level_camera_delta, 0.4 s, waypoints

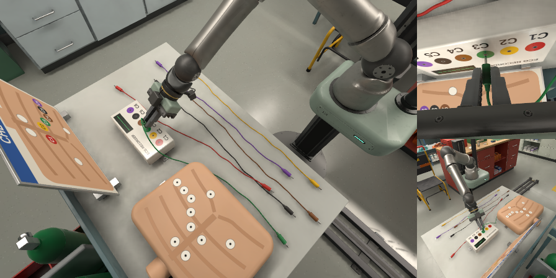R -183 654 396, -61 69 -39, 54 0 -84, 11. Camera 741, 2 89 45, 100 -2 0

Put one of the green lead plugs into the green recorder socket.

R500515500500500499489
